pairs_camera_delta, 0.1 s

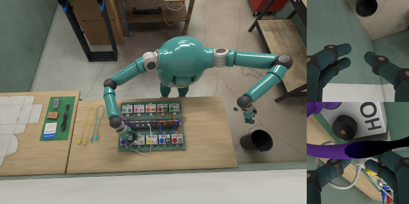R -140 279 1040, 39 66 65, 33 -76 57, 19, tips 0 -18 145, 12 17 146, -12 18 147. L 652 105 960, 62 45 64, 43 -88 20, 18, tips 0 18 145, 12 -17 146, -12 -18 147. Base. Camera 1951, -1 -38 -93

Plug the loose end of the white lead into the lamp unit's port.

R: position x=+0 y=-1 z=-2 rotation rx=+0.0 ry=+0.1 rz=+0.2 grip=+3 thumb thumb_x=+0 thumb_y=+0 thumb_z=+0 index index_x=+0 index_y=+3 index_z=+1 middle middle_x=+0 middle_y=+1 middle_z=+0 | L: position x=+0 y=+0 z=+0 grip=+1 thumb thumb_x=+0 thumb_y=+0 thumb_z=+0 index index_x=+0 index_y=+0 index_z=+0 middle middle_x=+0 middle_y=+0 middle_z=+0 | base forward=+0 left=+0 turn_left=+0.0
